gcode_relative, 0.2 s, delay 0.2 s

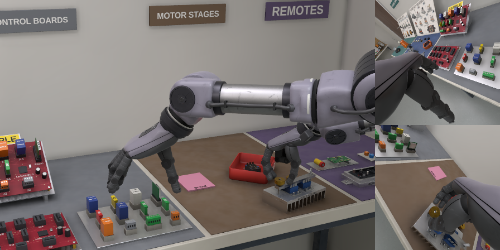R 361 -327 941, -1 0 -100, 86 -50 -1, 35, tips 15 22 124, 23 72 125, 5 72 125, -11 40 66, -27 37 60. L 622 -17 1035, 0 0 -100, -100 0 0, 96, tips 15 12 123, 26 -105 124, 5 -106 125, -16 -106 122, -40 -102 103. Base. Camera 385 926 1483, 16 -94 -32, -99 -17 2

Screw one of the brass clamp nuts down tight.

T1 G91 G1 X-0.4 Y-0.1 Z-0.3 A-0.4 B-0.1 C22.6 S35.2
